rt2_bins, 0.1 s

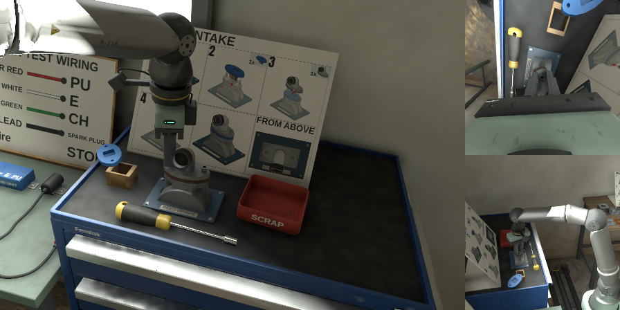R 462 -241 100, 0 0 -100, 94 33 0, 17. Camera -94 -447 522, 81 13 -57, 23 -97 11

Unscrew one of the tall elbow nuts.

0 128 129 130 128 128 86 215
